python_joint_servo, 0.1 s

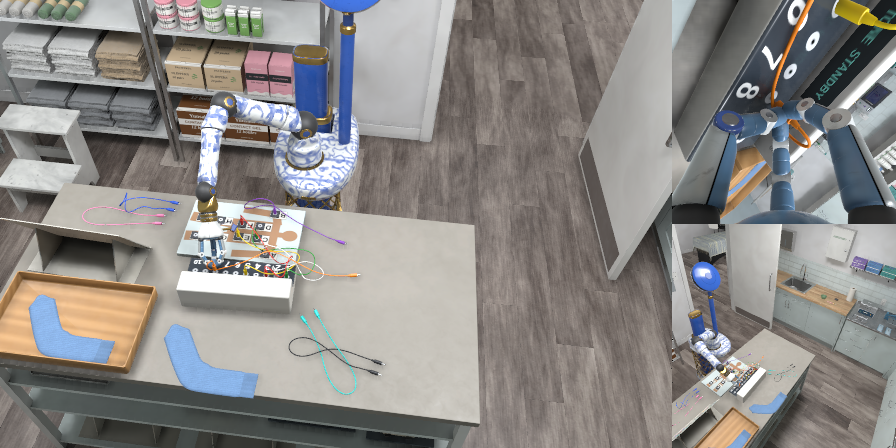R joints 70 56 55 95 -19 15 -40, 648 -233 84, 70 18 -69, 68 16 72, 0, tips 0 -5 142, 10 1 144, -10 1 144. Torso joints 527. Base. Camera 1857 306 1796, -64 -6 -76, -11 99 1
arm.servo_j([1.229, 0.974, 0.957, 1.662, -0.324, 0.270, -0.703])
arm.gripper.move(0.000)
arm.move_thumb(0.000, -0.005, 0.142)
arm.move_index(0.010, 0.001, 0.144)
arm.move_middle(-0.010, 0.001, 0.144)
torso.move(0.527)
base.move(0.000, 0.000, 0.000)

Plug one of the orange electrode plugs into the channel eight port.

arm.servo_j([1.227, 0.974, 0.955, 1.664, -0.325, 0.266, -0.702])
arm.gripper.move(0.017)
arm.move_thumb(0.000, 0.009, 0.132)
arm.move_index(-0.018, -0.010, 0.123)
arm.move_middle(0.018, -0.010, 0.123)
